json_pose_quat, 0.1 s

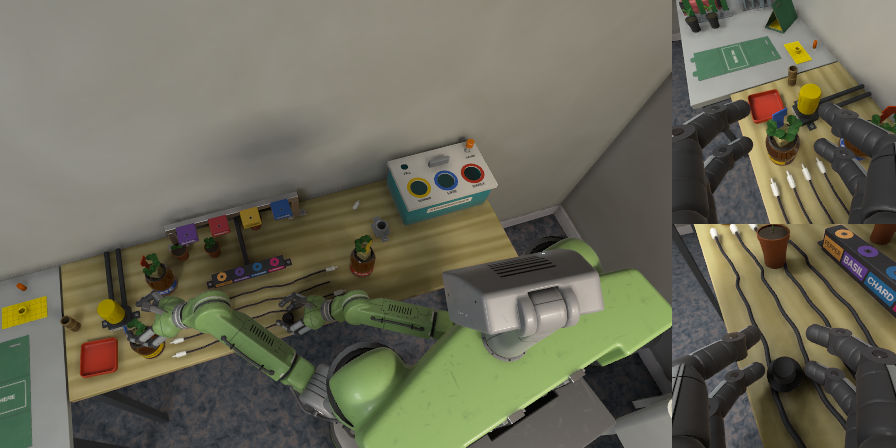R 442 216 41, 48 67 -57, 81 -58 0, 37, tips 19 -26 147, 18 27 147, -18 26 146, -18 -26 147. L 524 546 281, 48 66 -57, 81 -59 0, 57, tips 18 37 147, 18 -37 147, -18 -37 147, -18 37 147. Base. Camera -3 323 1446, 40 -25 -88, -49 -87 2
{"right": {"position": [0.442, 0.216, 0.041], "rotation": [0.211, -0.788, -0.407, -0.412], "gripper": 0.037, "thumb": [0.019, -0.026, 0.147], "index": [0.018, 0.027, 0.147], "middle": [-0.018, 0.026, 0.146], "ring": [-0.018, -0.026, 0.147]}, "left": {"position": [0.524, 0.546, 0.281], "rotation": [0.210, -0.790, -0.403, -0.411], "gripper": 0.057, "thumb": [0.018, 0.037, 0.147], "index": [0.018, -0.037, 0.147], "middle": [-0.018, -0.037, 0.147], "ring": [-0.018, 0.037, 0.147]}, "base": [0.000, 0.000, 0.000]}

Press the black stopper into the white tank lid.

{"right": {"position": [0.442, 0.215, 0.041], "rotation": [0.211, -0.788, -0.406, -0.412], "thumb": [0.019, -0.027, 0.147], "middle": [-0.018, 0.026, 0.147]}, "left": {"index": [0.018, -0.036, 0.147], "middle": [-0.018, -0.036, 0.147], "ring": [-0.018, 0.036, 0.147]}}
